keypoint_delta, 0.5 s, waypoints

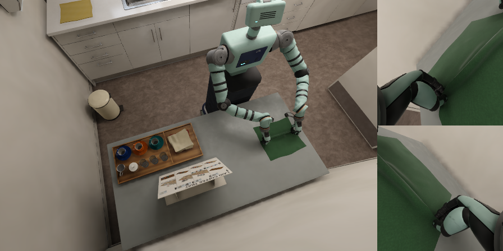R 532 1215 400, 1 100 -1, 29 -1 -96, 0, tips 14 36 101, 18 48 104, 4 49 104. L 759 1215 471, 0 100 -1, -29 1 96, 1, tips 13 -35 102, 17 -47 104, 3 -50 104. Base. Camera 2066, -2 92 40, 100 2 0

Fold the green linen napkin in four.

R500502499497500508502500494t499493503i500501501m500501502 L500503500499499505502499496t500504502i500500500m500500501 B500500500
